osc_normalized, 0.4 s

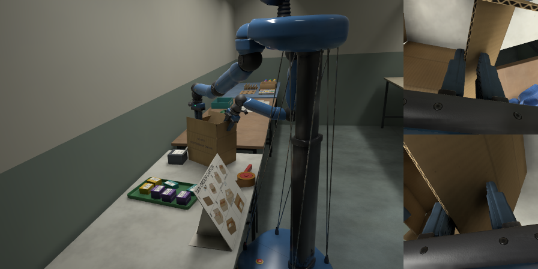R 458 -30 277, 54 1 -84, -83 17 -54, 42. L 681 8 300, 0 0 -100, 100 0 0, 19. Base. Camera -817 1428 850, 69 -66 -30, -71 -71 -7

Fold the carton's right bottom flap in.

[-0.025, -0.024, -0.117, 0.135, -0.301, -0.168, 0.20, 0.000, 0.000, 0.000, 0.000, 0.000, 0.000, 0.97, 0.000, 0.000, 0.000]
